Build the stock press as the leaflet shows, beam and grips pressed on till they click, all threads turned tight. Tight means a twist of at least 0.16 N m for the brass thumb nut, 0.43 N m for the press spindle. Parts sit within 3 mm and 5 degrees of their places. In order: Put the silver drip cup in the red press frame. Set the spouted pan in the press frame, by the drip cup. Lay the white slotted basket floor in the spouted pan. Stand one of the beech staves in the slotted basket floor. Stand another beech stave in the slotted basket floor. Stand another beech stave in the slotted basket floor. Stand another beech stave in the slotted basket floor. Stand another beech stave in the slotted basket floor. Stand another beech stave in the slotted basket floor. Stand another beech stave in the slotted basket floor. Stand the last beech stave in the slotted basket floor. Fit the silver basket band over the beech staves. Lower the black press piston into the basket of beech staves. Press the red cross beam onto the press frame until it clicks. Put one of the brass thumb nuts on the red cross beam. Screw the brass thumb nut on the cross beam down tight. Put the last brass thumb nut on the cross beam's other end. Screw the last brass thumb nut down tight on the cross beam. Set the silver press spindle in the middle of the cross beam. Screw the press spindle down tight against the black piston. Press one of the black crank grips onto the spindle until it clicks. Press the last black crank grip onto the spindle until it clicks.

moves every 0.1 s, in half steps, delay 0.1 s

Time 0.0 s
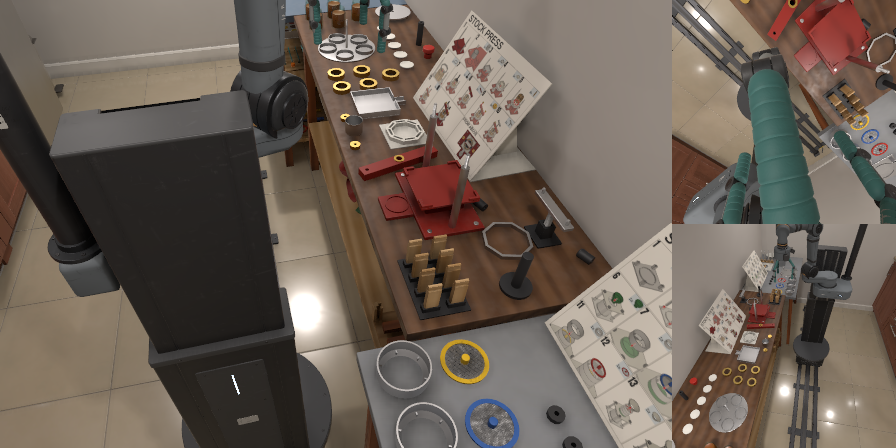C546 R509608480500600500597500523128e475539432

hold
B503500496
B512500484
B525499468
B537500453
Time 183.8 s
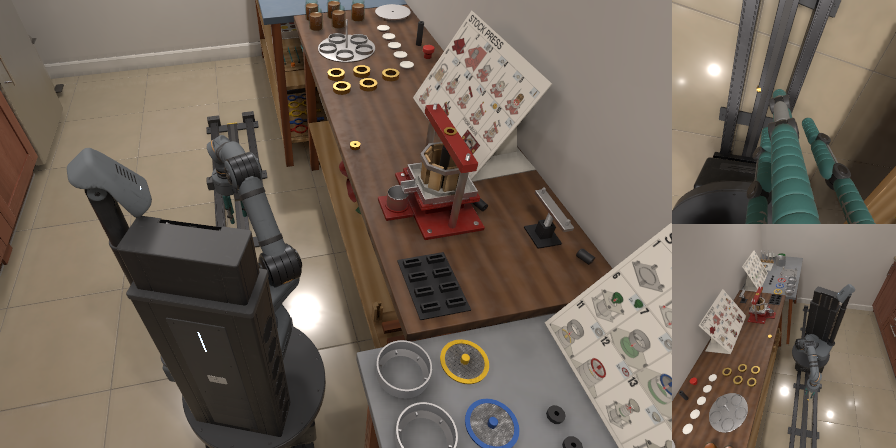C546 R407814564500600501535499594045e434721516

R496556473499538502500
R498554475499538502500
R498552475500538500500e498522496
R496554473500538500500
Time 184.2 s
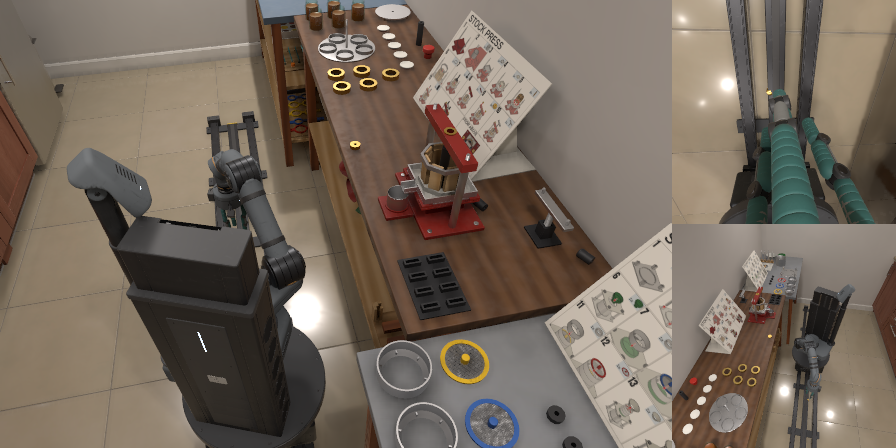C546 R406826559500600500560500580045e434723515

R496554473500540500500
R498556475500538500500
R498554475502538501500
R498554475500538503500
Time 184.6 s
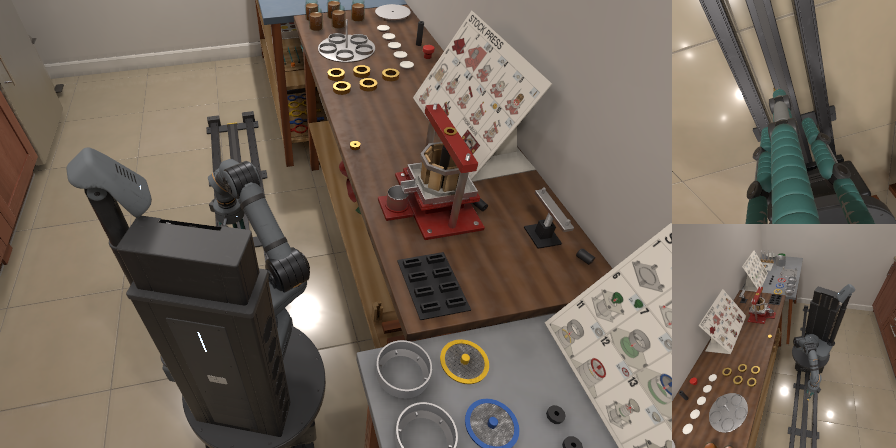C546 R406838553501600500580499560045e432728515

R498554475499538502500
R498554475500538500500
R496556473500538500500
R496558473500538500500
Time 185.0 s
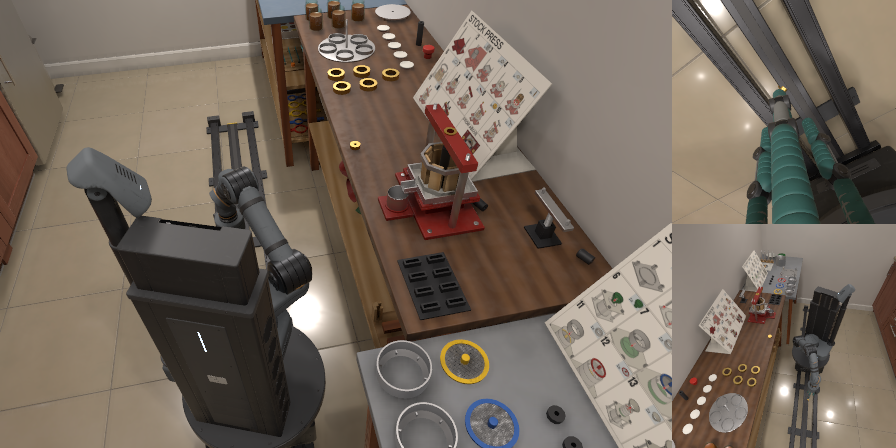C546 R405850548501600500594499534045e430734515

R498560475500538500500
R496562476502538501500
R498566477500538503500
R498568477499538502500
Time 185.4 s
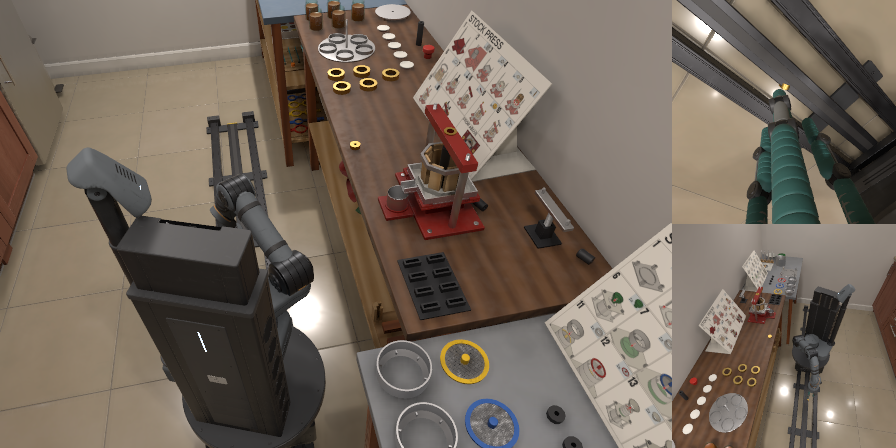C546 R404863542501600500600499506045e426742515

R498572480500538500500
R495576481500538500500
R497578482502536501500
R498574483502534501500
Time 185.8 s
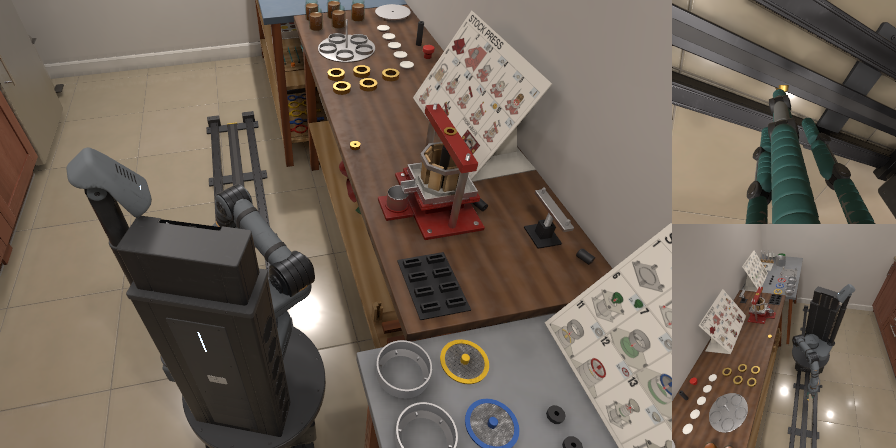C546 R404879538501600499597499478045e422753517

R499556489502526501500
R499536494502516501500
R500516497
Re504510495
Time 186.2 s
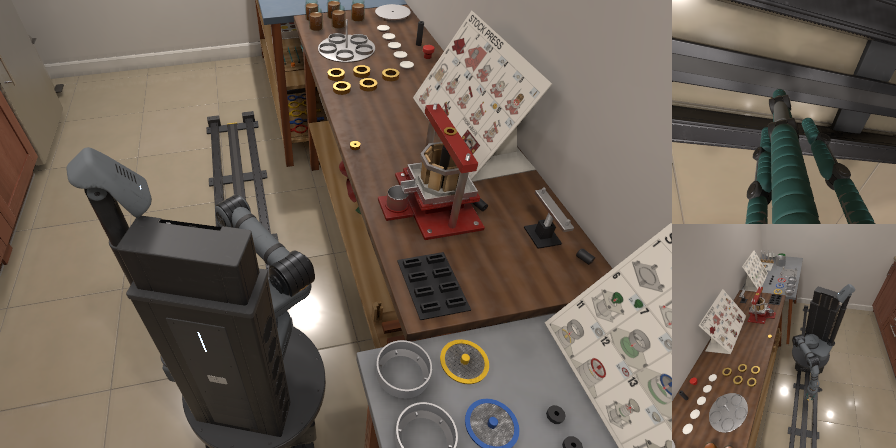C546 R404891535500600500591500459045e420764517

R499500502500500500500
hold
R500500500
R501500498500498500494
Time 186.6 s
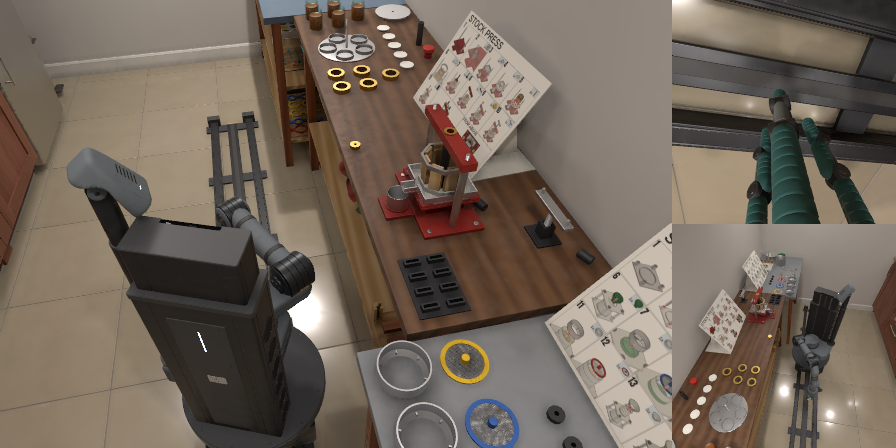C546 R403892535500600500591500458045e420765517

R501502498500490500500
R504506498500480500500
R505510497500472500500
R505512497500466500500
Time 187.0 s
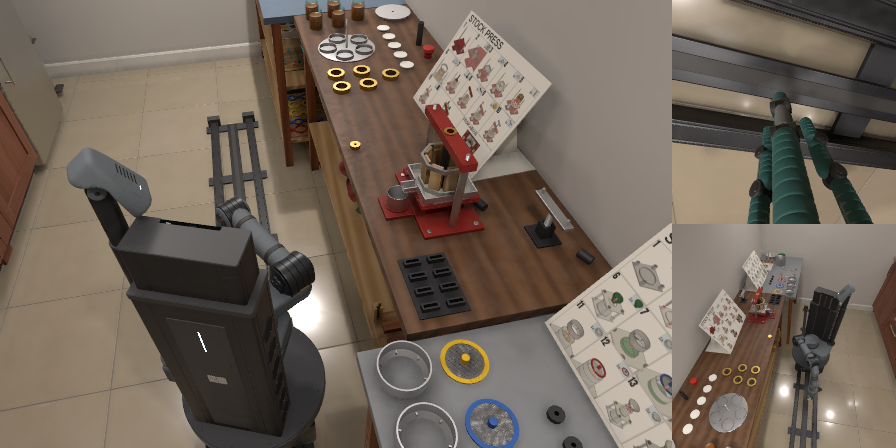C546 R404893535500600500594500465039e420765517

R505514497500464500500
R507514495500464500500
R507512495500466500500e504512498
R505512497500466500500
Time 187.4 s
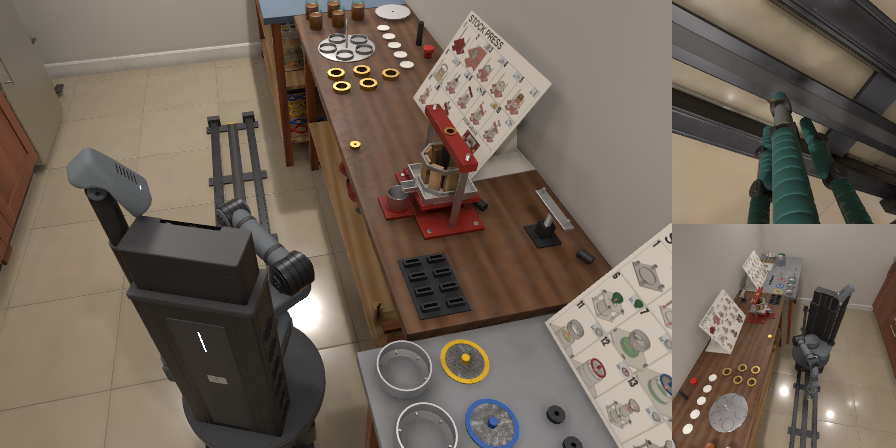C546 R405895534500600500600500491039e420767518

R505514497500466500500
R505516497500468500500
R505520497500478500500
R503522500500490500500
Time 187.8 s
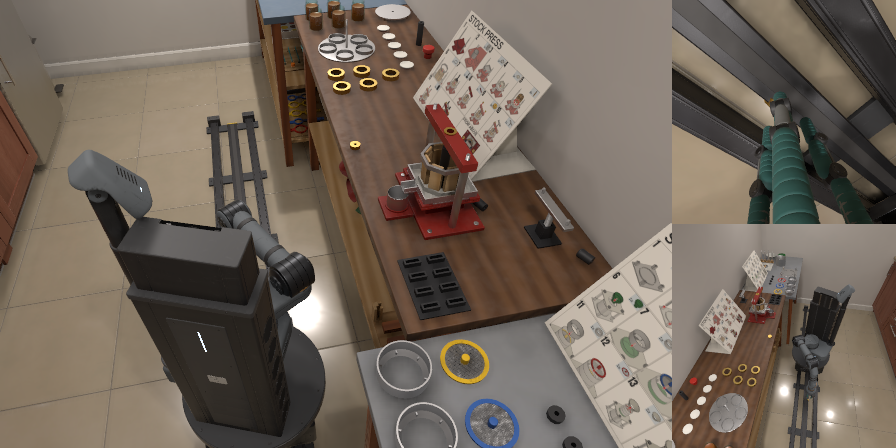C546 R406898533500600500599500516039e420769518

R500514500
hold
R500498500500500500500
R500500500
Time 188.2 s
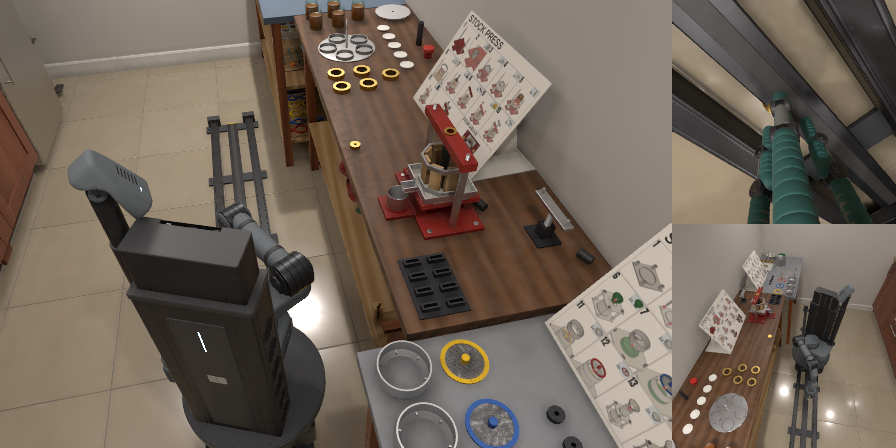C546 R407901533500600500598500520039e420772519

hold
hold
R498500499
R496502499
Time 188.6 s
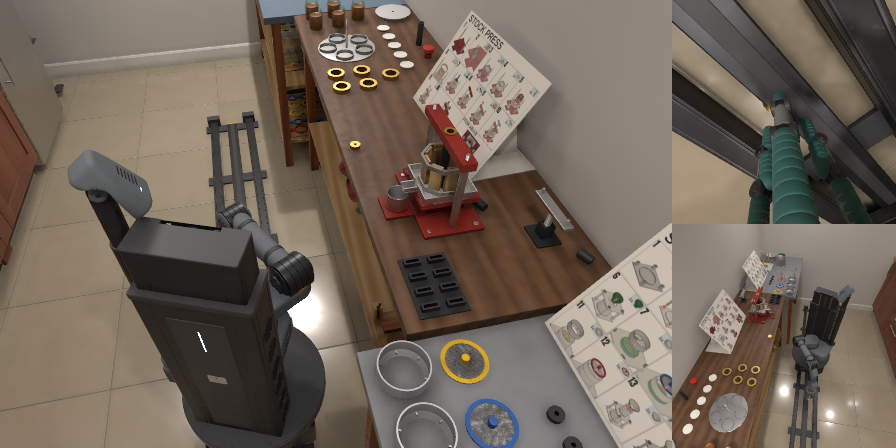C546 R407902533500600500598500521039e420772519

R493504496
R494502495
R492500494
R492500494
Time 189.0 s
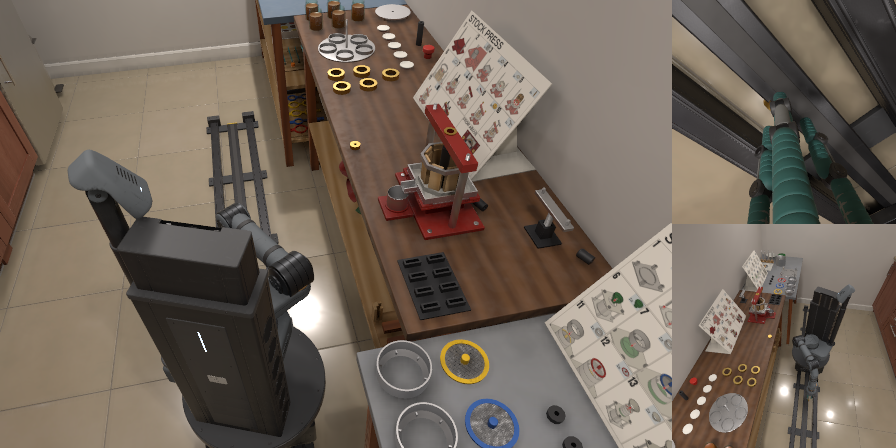C546 R405902532500600500598500521039e419772518

R491500495
R489500494
R489500494
R491500492
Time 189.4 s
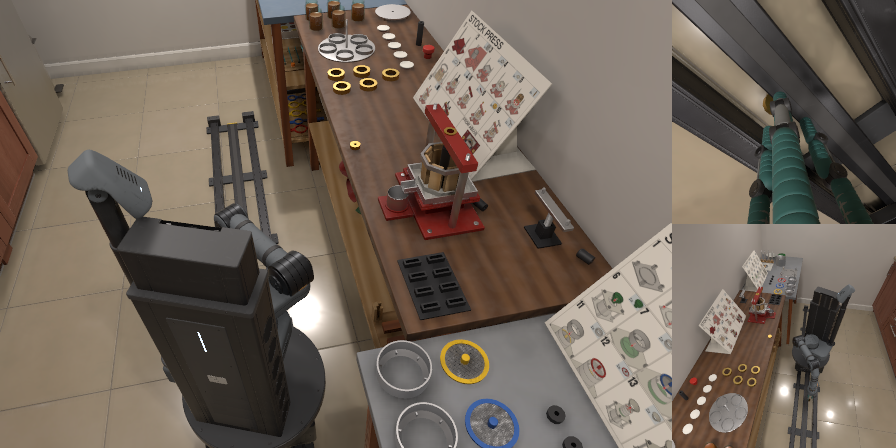C546 R403902531500600500598500521039e417772517

hold
hold
hold
R492500509500500500495
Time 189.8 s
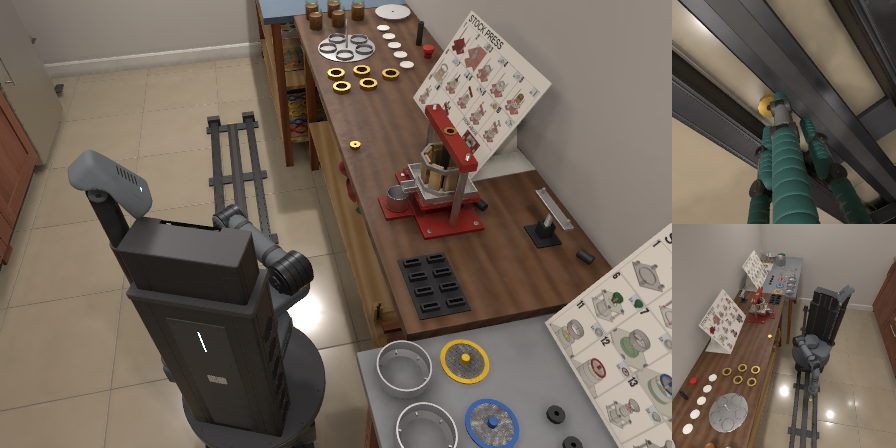C546 R402902530500600500598500521039e416772517

R487500518
R486502520
R489504517
R492504509
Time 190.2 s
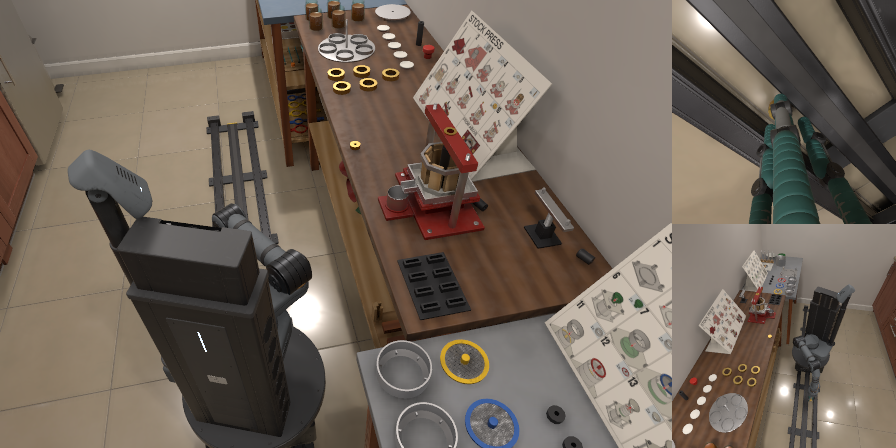C546 R400902533500600500598500520034e415773518

R496502505
hold
hold
R500512500
